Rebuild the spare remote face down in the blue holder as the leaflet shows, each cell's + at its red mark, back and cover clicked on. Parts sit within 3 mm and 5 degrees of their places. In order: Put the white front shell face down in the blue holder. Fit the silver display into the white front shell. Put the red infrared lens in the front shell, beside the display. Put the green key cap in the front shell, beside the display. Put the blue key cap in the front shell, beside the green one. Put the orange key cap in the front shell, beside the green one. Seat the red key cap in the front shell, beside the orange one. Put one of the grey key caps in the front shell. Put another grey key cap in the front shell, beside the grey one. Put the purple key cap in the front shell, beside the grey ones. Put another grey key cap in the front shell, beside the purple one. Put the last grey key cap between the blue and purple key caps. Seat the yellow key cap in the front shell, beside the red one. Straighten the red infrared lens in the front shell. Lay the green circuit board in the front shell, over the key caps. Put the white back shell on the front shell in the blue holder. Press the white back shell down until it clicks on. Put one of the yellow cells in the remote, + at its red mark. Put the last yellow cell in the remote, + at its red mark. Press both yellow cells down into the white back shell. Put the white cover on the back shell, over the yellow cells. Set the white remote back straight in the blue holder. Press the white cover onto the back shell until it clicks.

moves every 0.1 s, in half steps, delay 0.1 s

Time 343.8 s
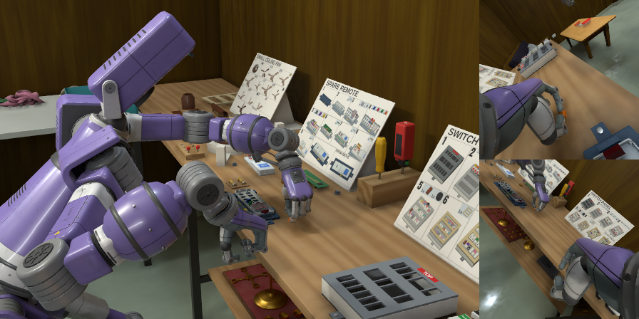C519 R498639500500600500579500562007t518531606i518563608m506543574r490540566e417623464 L533667598500600500467500594000t520466607i525447609m507455563r490457556e466618663

L500520500
L500518500
L500514500
L500508500
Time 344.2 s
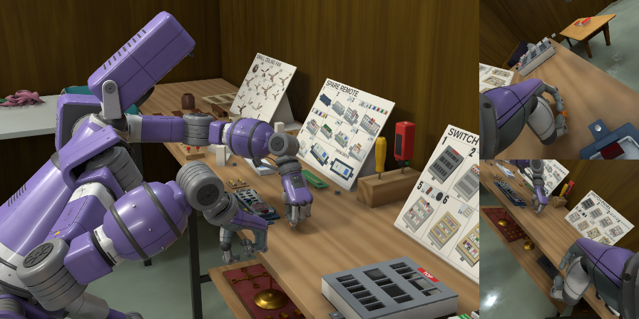C519 R498639500500600500579500562007t518531606i518563608m506543574r490540566e417623464 L533670598500600500467500594000t520466607i525447609m507455563r490457556e466620662

hold
hold
L500502500t501496498i497507495
Lt500501500i500500501
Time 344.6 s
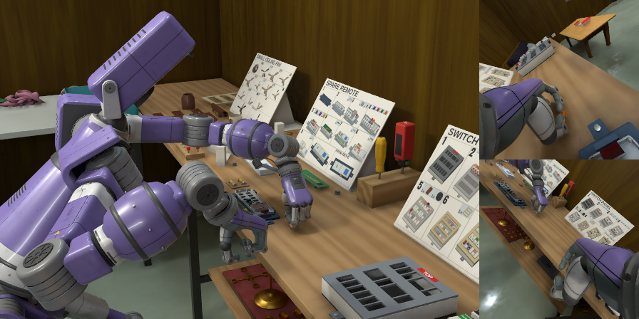C519 R498639500500600500579500562007t518531606i518563608m506543574r490540566e417623464 L532671598500600500467500594000t520466607i524447609m507455563r490457556e466620662

Li500499500
Lt500502500i501498500
Lt500503500i501497499
Lt500503500i501496500m500500501
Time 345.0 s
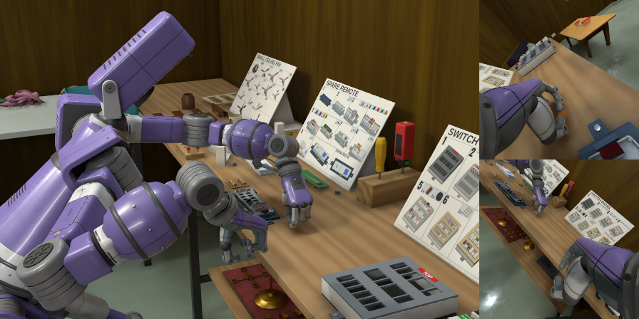C519 R498639500500600500579500562007t518531606i518563608m506543574r490540566e417623464 L532671598500600500467500594003t520468607i525445609m507455563r490457556e466620662

Lt498508501i498489500m500501505r500502505
L500500500t498505500i496489500m500502507r500501505
Lt498502499i494492499m500502508r500500506
Li495497499m499500506r500501506
